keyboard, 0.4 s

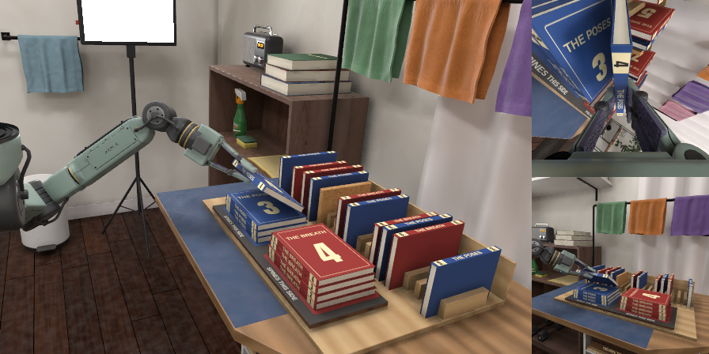R -25 372 969, 87 45 -22, 50 -84 23, 15. Base. Camera 526, 2 36 93, 100 -5 0

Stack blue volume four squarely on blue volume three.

> d2 f15 z18
